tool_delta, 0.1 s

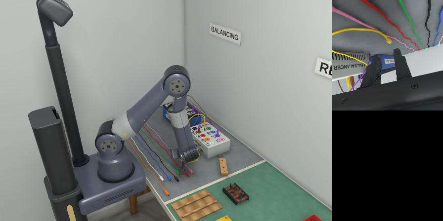R 23 905 1179, -18 57 80, -98 0 -21, 24. Base. Camera 966, -2 49 87, 100 4 0

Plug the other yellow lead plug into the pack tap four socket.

R497500509499500499500 B500500500
